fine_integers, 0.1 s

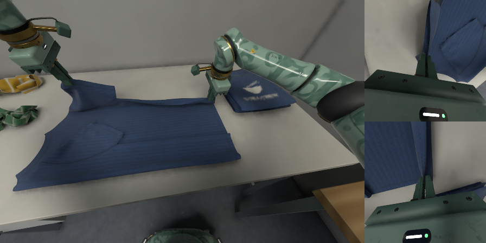R 641 -121 860, 20 4 -98, 96 21 20, 4. L 581 372 976, 20 4 -98, -96 -20 -20, 3. Base. Head 0 50. Camera 225 1 1193, 64 0 -77, 0 -100 0
64126,-12108,86010,18784,23414,2392,435,58083,37212,97557,-23122,18811,-1983,344,0,0,0,-7,8724

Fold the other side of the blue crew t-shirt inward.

64153,-12254,85977,18791,23410,2428,309,58078,37073,97562,-23033,18743,-1969,199,-3383,-2843,336,-10,8725
